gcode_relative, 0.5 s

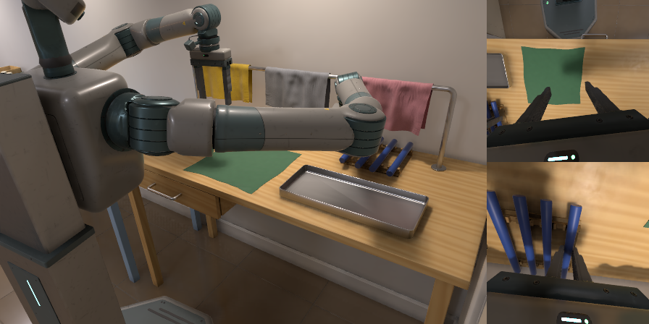R 717 -507 838, 33 -5 -94, 13 99 0, 20. L 517 -85 1033, 0 0 -100, -2 100 0, 87. Base. Camera -428 -751 1419, 75 46 -48, 48 -87 -8

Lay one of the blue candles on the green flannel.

T1 G91 G1 X-27.2 Y31.1 Z30.6 A0.2 B-0.1 C8.9 S15.2
T2 G91 G1 X17.8 Y15.0 Z-8.4 A-0.1 B-0.1 C12.9 S38.8
